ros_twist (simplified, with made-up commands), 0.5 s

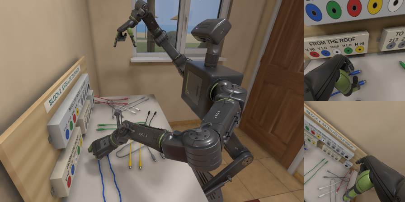R 431 -272 457, 0 0 -100, 100 0 0, 72, tips 15 -12 123, 15 105 124, 6 44 75, -10 40 66, -21 39 60. L 581 124 41, 11 -49 -87, -97 -23 0, 10, tips 17 -29 107, 17 -65 108, 7 -43 74, -10 -40 66, -22 -39 60. Base. Camera 478 693 574, -20 -87 -45, -98 21 3

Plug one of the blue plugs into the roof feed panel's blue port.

right_twist: {linear: {x: 0.000, y: 0.000, z: 0.000}, angular: {x: 0.00, y: 0.00, z: 0.00}}
right_gripper: {position: 0.072}
right_thumb: {thumb_x: 0.000, thumb_y: 0.000, thumb_z: 0.000}
right_index: {index_x: 0.000, index_y: 0.000, index_z: 0.000}
right_middle: {middle_x: 0.000, middle_y: 0.000, middle_z: 0.000}
right_ring: {ring_x: 0.000, ring_y: 0.000, ring_z: 0.000}
right_little: {little_x: 0.000, little_y: 0.000, little_z: 0.000}
left_twist: {linear: {x: 0.017, y: 0.003, z: -0.024}, angular: {x: 0.00, y: 0.00, z: -0.02}}
left_gripper: {position: 0.010}
left_thumb: {thumb_x: 0.000, thumb_y: 0.000, thumb_z: 0.000}
left_index: {index_x: 0.000, index_y: 0.000, index_z: 0.000}
left_middle: {middle_x: 0.000, middle_y: 0.000, middle_z: 0.000}
left_ring: {ring_x: 0.000, ring_y: 0.000, ring_z: 0.000}
left_little: {little_x: 0.000, little_y: 0.000, little_z: 0.000}
cmd_vel: {linear: {x: 0.000, y: 0.000}, angular: {z: 0.000}}
